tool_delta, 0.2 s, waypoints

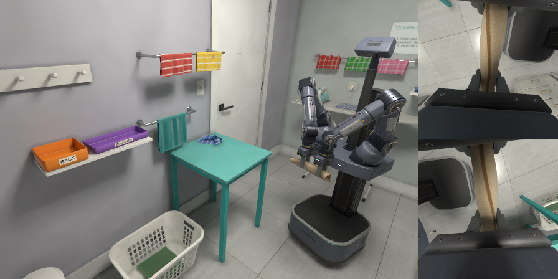R 589 713 1256, 0 100 0, -88 1 -48, 31. L 645 714 1152, 0 100 0, 88 0 48, 30. Base. Camera 796, 0 40 92, 100 -1 0

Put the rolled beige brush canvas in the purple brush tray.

R500500500500500500496 L500500500500500500496 B505505492
